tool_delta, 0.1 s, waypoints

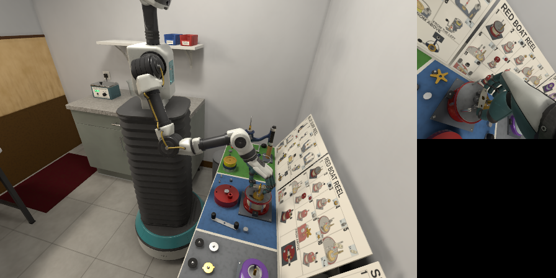R 229 584 612, -3 99 -11, 93 -1 -36, 48, tips 15 14 125, 21 79 126, 4 75 126, -12 71 122, -28 73 109. Base. Camera 712, 1 51 86, 100 -2 0

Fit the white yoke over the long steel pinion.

R502500518500500499497t500501500i500498500m500500500r500501500l500501500 B500500500
